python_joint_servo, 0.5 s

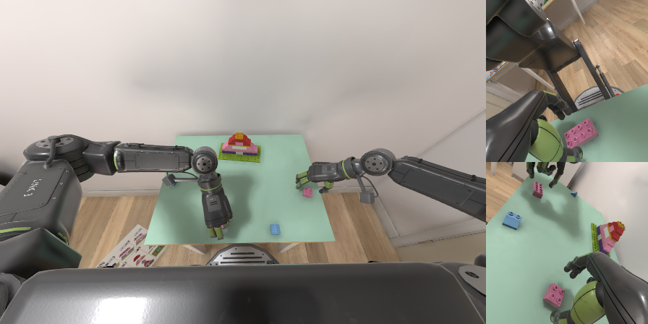R joints 43 77 -67 116 96 -44 -45, 353 -259 801, 0 -1 -100, 33 95 -1, 67, tips 15 10 124, 24 94 127, 6 89 126, -10 40 66, -21 39 59. L joints 73 34 -100 116 106 -76 -89, 237 84 805, -1 0 -100, 97 24 -1, 54, tips 15 -12 124, 24 -81 125, 6 -81 125, -10 -40 66, -22 -39 59. Torso joints 389. Base. Head -1 55. Camera 94 -3 1347, 57 -1 -82, -2 -100 0
right.servo_j([0.743, 1.347, -1.168, 2.033, 1.671, -0.769, -0.782])
right.gripper.move(0.067)
right.move_thumb(0.015, 0.010, 0.124)
right.move_index(0.024, 0.094, 0.127)
right.move_middle(0.006, 0.089, 0.126)
right.move_ring(-0.010, 0.040, 0.066)
right.move_little(-0.021, 0.039, 0.059)
left.servo_j([1.273, 0.589, -1.748, 2.023, 1.857, -1.320, -1.560])
left.gripper.move(0.054)
left.move_thumb(0.015, -0.012, 0.124)
left.move_index(0.024, -0.081, 0.125)
left.move_middle(0.006, -0.081, 0.125)
left.move_ring(-0.010, -0.040, 0.066)
left.move_little(-0.022, -0.039, 0.059)
torso.move(0.389)
base.move(0.000, 0.000, 0.000)
head.move(-0.016, 0.960)

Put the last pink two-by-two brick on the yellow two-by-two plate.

right.servo_j([0.738, 1.341, -1.172, 2.031, 1.660, -0.762, -0.778])
right.gripper.move(0.055)
right.move_thumb(0.015, 0.013, 0.124)
right.move_index(0.024, 0.084, 0.126)
right.move_middle(0.006, 0.082, 0.126)
right.move_ring(-0.011, 0.040, 0.066)
right.move_little(-0.021, 0.039, 0.060)
left.move_index(0.024, -0.082, 0.125)
left.move_little(-0.021, -0.039, 0.058)
head.move(-0.019, 0.958)
